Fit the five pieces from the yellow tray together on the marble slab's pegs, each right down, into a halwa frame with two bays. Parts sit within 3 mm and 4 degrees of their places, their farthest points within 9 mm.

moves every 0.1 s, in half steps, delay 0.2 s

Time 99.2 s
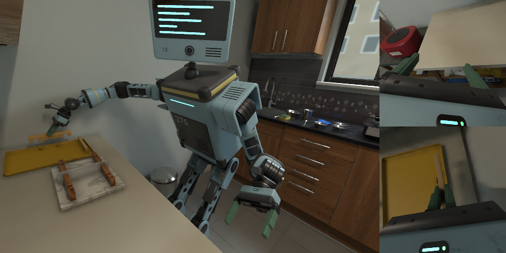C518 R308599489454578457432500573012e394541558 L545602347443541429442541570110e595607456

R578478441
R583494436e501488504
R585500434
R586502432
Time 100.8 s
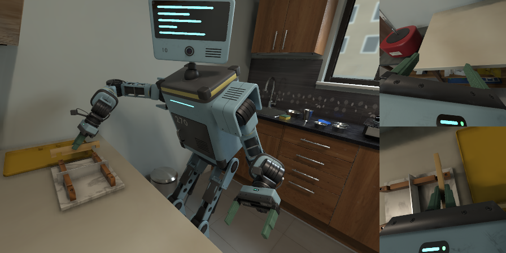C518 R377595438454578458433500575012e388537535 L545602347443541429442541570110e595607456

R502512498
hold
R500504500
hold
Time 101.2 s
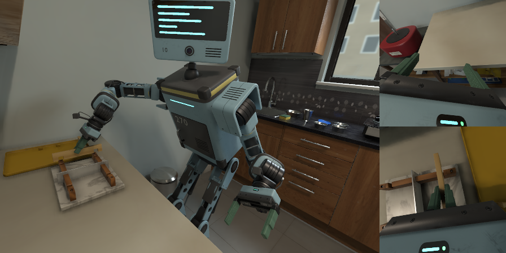C518 R378598436454578458433500575012e388539533 L545602347443541429442541570110e595607456

hold
hold
R500512502500502500500
R500524502500502498500
R500528502
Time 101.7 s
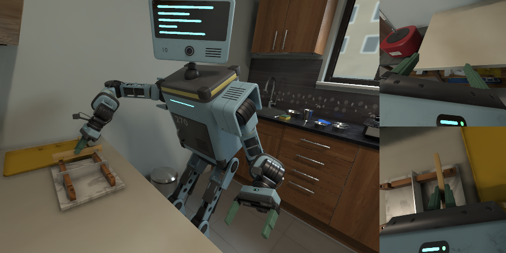C518 R378599436454578458433500575012e388539533 L545602347443541429442541570110e595607456

R500526500498500500500
R500528500
R500526500
R500530502
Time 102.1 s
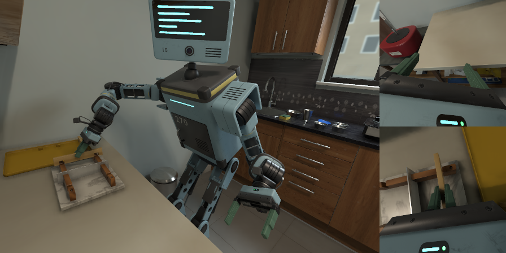C518 R378605437454578458434501575012e388543533 L545602347443541429442541570110e595607456

R500532502
R500534502
R500534502e501508492
R500530502
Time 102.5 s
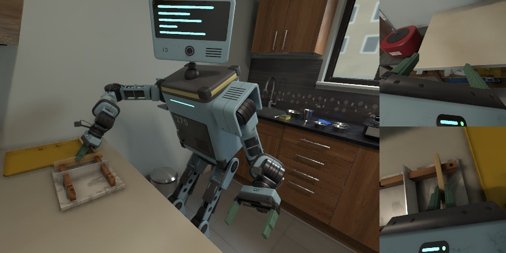C518 R378609436453578458434501575012e388545532 L545602347443541429442541570110e595607456

R500528502
R500516502
R500506502
R500504502
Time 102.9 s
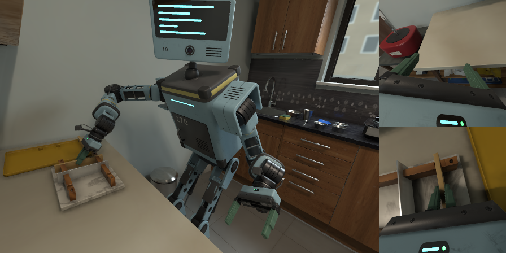C518 R378612436453578458434501575012e388546531 L545602347443541429442541570110e595607456

hold
hold
R500504502502500498517
hold
hold
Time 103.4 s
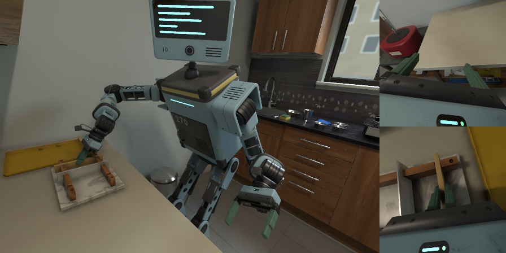C518 R378612436453578458434501575012e388546532 L545602347443541429442541570110e595607456

hold
R500490500
R500474500
R500454502500502500500
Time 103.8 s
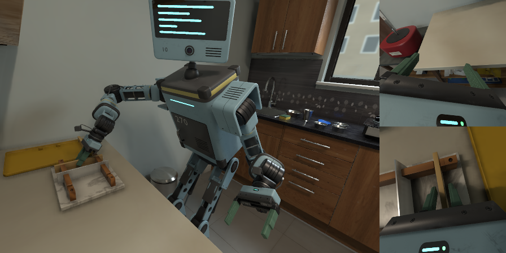C518 R378613437454578458434502575029e388546532 L545602347443541429442541570110e595607456

R499432504500506500500e498464511
R492428513500514500500
R486444529502526498500
R482466537502534498500
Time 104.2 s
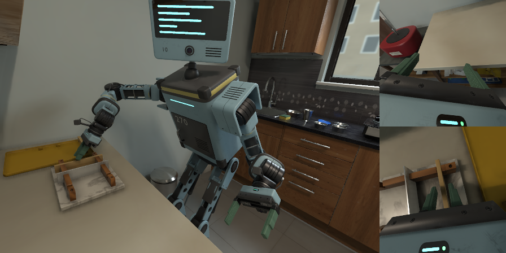C518 R378601437453578459436502577029e388540534 L545602347443541429442541570110e595607456

R482488541500536498500
R482500541500538498500
R482502541500538498500
R482502541500536498500e501496504
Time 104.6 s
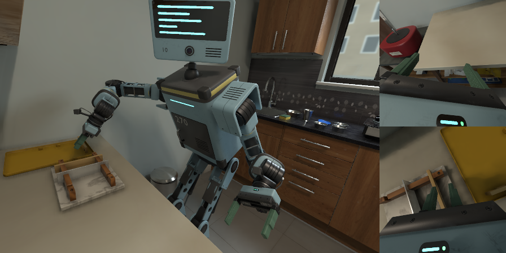C518 R374595446446579472458502590029e388539535 L545602347443541429442541570110e595607456

R483502543500536498500
R482502541500538498500
R484504541502538498500
R484502541502536498500
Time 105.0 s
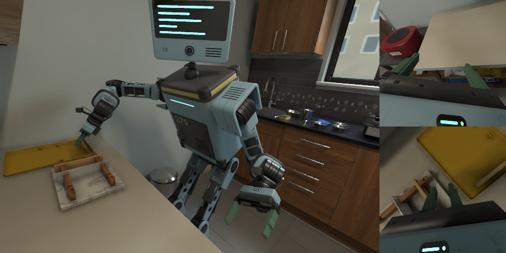C518 R370596455442580488484504599029e388538536 L545602347443541429442541570110e595607456

R486502541500536498500
R487502543500538498500
R487500543502536498500
R486502541502536498500e500496502
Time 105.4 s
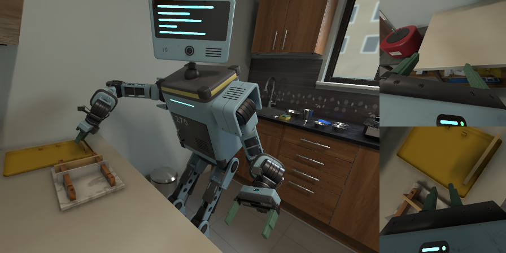C518 R367596464442582504512504599029e388539537 L545602347443541429442541570110e595607456

R484502541500538500500e500498502
R486502541500538500500e501502504
R488502540500536498500e501500508
R488500540500536498500
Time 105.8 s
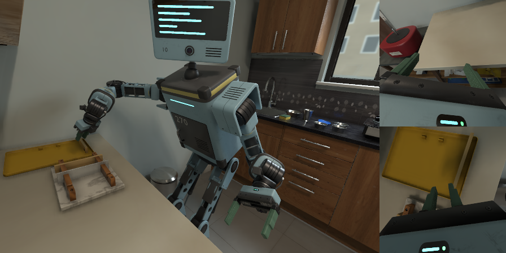C518 R364597473447582520540503592029e388539538 L545602347443541429442541570110e595607456

R488502540502536498500
R488504538500534498500
R490508536500532498500
R491512530500524498500
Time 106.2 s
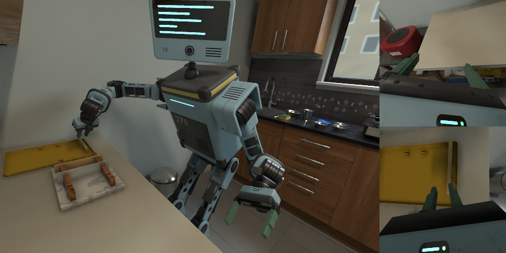C518 R361597482456583534563502578029e389540540 L545602347443541429442541570110e595607456

R491518520500516500500
R494520513500508500500
R497516507
R497508505
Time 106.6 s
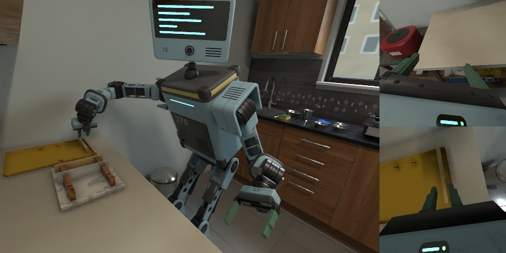C518 R359600487463584540575502566029e389542541 L545602347443541429442541570110e595607456

hold
R498502500
hold
hold
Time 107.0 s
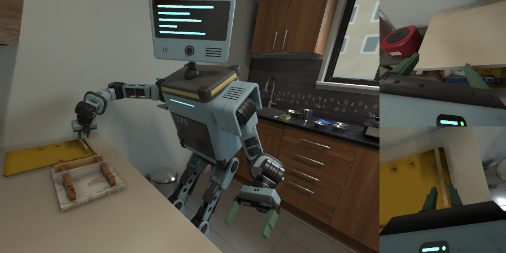C518 R358602488463584540575502566029e389542542 L545602347443541429442541570110e595607456

hold
R484520515500500498500
R468540529502500498500
R465546536502500498500
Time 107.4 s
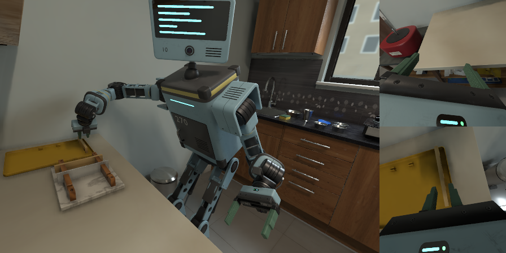C518 R357604489463584540575501566029e389542542 L545602347443541429442541570110e595607456

R469542533
R476538528
R481534521
R488524514
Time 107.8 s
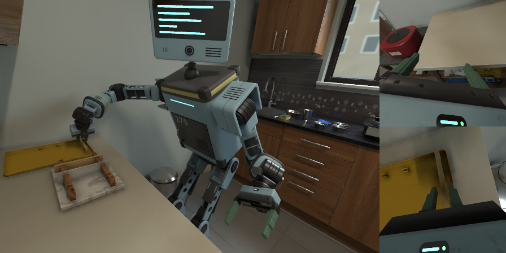C518 R350613496464584541575500566029e390545545 L545602347443541429442541570110e595607456

R493514507
hold
hold
R502500500500500500472
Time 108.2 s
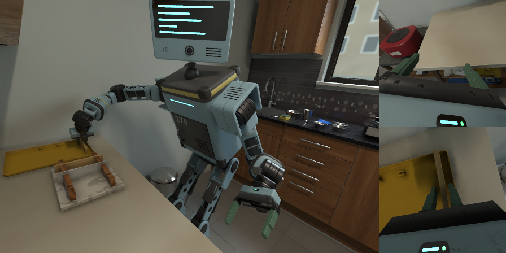C518 R348617498464584541575500566029e391547546 L545602347443541429442541570110e595607456

hold
hold
hold
R500496500
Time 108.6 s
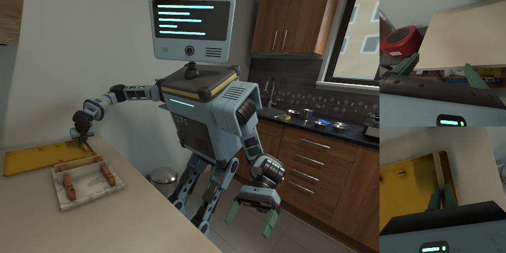C518 R348617498464584541575500566012e391547546 L545602347443541429442541570110e595607456

R500482500e498484500
R500462500e499480504
R500436500e502478512 L500500500
R503418495e502474512
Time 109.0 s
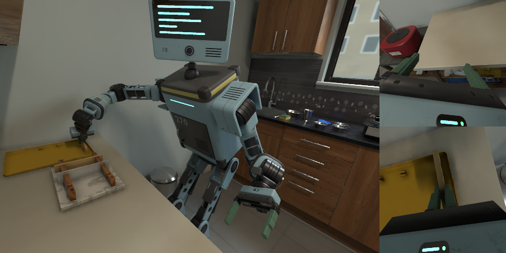C518 R348613498464584541575500566012e390544547 L545602347443541429442541570110e595607456

R514414473500490500500e501472504
R527424451500478500500e496476490
R538452433500468500500e492482477
R547484424502464500500
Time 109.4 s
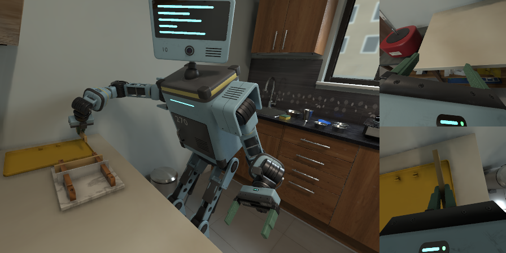C518 R351595493460584537569501572012e390538547 L545602347443541428442541570110e595607456

R548496417500462500500
R548502417500462500500
R550504417500462500500
R550502417500462500500
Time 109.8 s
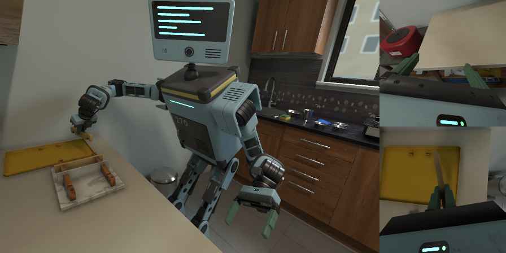C518 R362593476451584525547500588012e388538539 L545602347443541429442541570110e595608455

R550502417500462498500e495494446
R550502417500460498500
R552502417498460500500
R552504417500462500500
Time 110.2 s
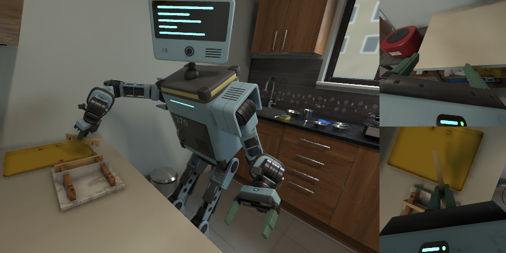C518 R373593458446584510519500598012e387538527 L545602347443541428442541570110e595607456

R550502417500462500500
R552502417500462500500e505494441
R552502417500462500500
R552500417498462500500
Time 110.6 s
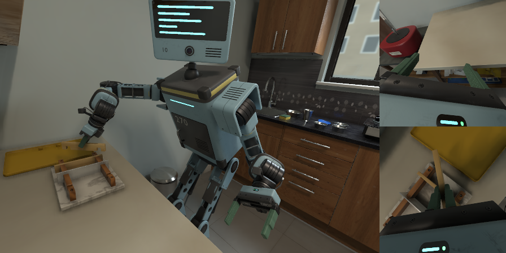C518 R385594440445584495490500599012e388538514 L545602347443541429442541570110e595607456

R554502418498462498500
R554502418500462498500e514498445
R554502417500462500500e517496441
R552502419500462500500e517498445
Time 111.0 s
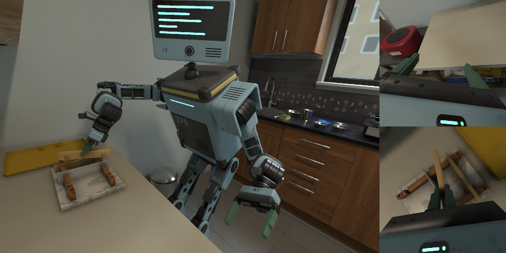C518 R396594422450584479462500592012e390538502 L545602347443541428442541570110e595607456

R549504427500464500500
R545504436498468500500
R531512455498478500500
R518518471500486500500
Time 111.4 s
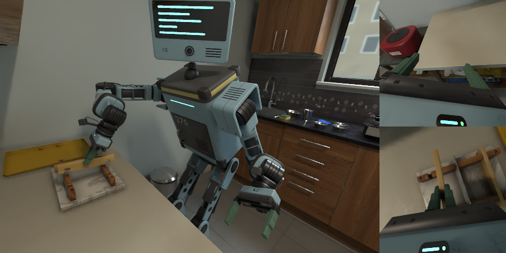C518 R407595405456584466439500579012e394539491 L545602347443541429442541570110e595607456

R508516487
R502512498
R500508502
hold
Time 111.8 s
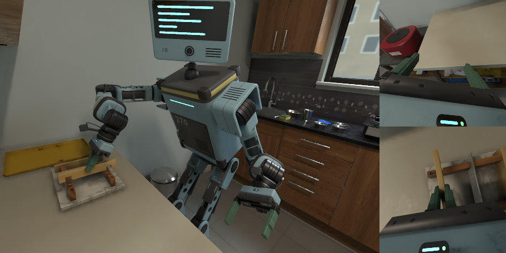C518 R410598401459584464434500575012e395541488 L545602347443541429442541570110e595607456

R500502500
hold
hold
hold
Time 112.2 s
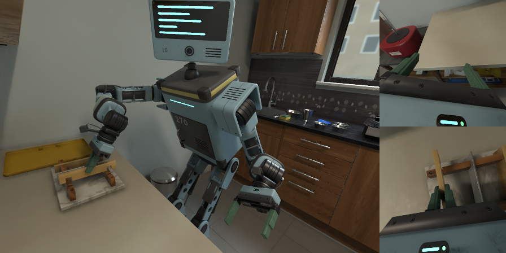C518 R410599402459584464434500575012e395541488 L545602347443541429442541570110e595607456

R500512500498500498500
R500524500497500496500
R498530502
R500528502
R500526500
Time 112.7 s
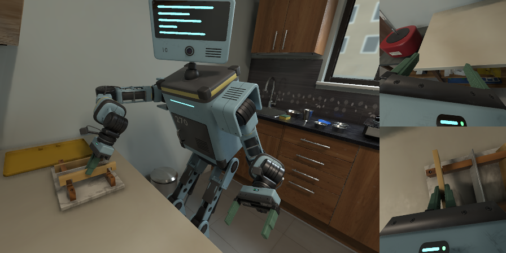C518 R410602402460584463434502575012e395544489 L545602347443541429442541570110e595607456

R500524500e502506498
R500532500
R500532500
R500532500
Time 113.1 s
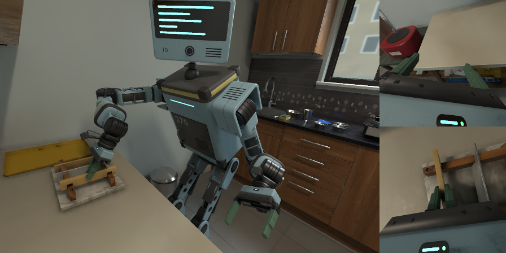C518 R410607402460584463434502575012e396546488 L545602347443541429442541570110e595607456

R500532500
R500532500
R500528500
R500514500
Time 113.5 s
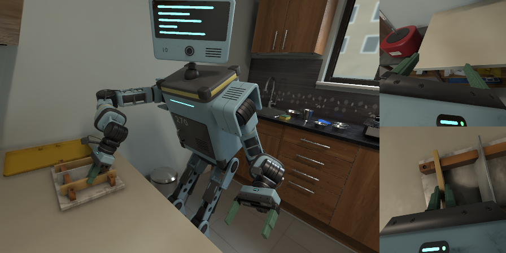C518 R410612402460584463434502575012e396549488 L545602347443541429442541570110e595607456

R500506500
R500504500
hold
hold
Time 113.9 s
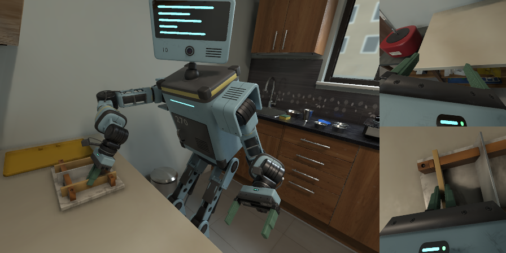C518 R410613402459583462434502575012e396549488 L545602347443541429442541570110e595607456

R500500500500500500500
hold
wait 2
R500500500500500500525
hold
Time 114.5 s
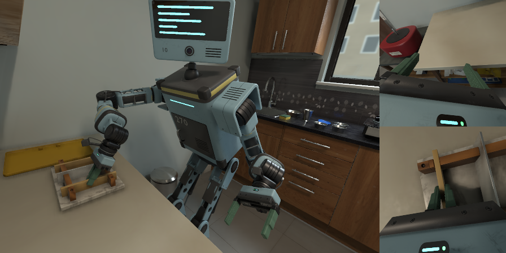C518 R410613402459583462434502575012e396549488 L545602347443541429442541570110e595607456

hold
hold
R500496500
R500486500502498500500
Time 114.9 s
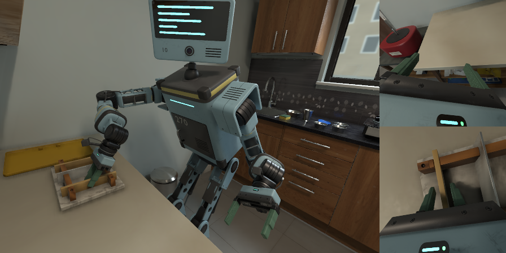C518 R410613402459583462434502575037e396549488 L545602347443541429442541570110e595607456

R500470500
R500450502500500498500
R499438508
R499432520502500500500
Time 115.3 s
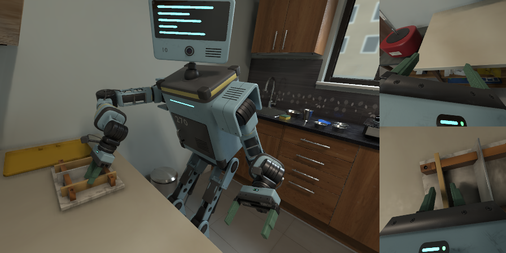C518 R410606402460584463434502575037e395546489 L545602347443541429442541570110e595607456

R499434533504500499500e488456524
R501442544504498497500
R500450553503498495500
R499458557506498497500
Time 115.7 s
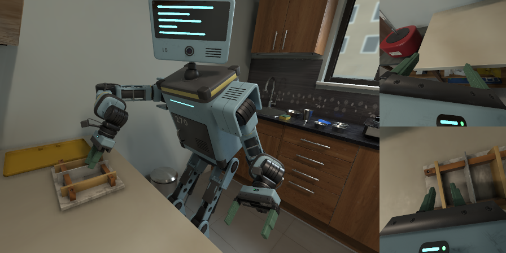C518 R410592408461585464433501574037e392537495 L545602347443541429442541570110e595607456

R500466551504498497500
R502478536504500497500
R500484522
R500488510
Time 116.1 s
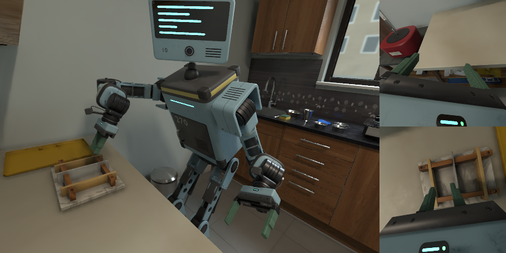C518 R410585419463586465432501574037e390533504 L545602347443541429442541570110e595607456

R498490502
R500494500
hold
hold
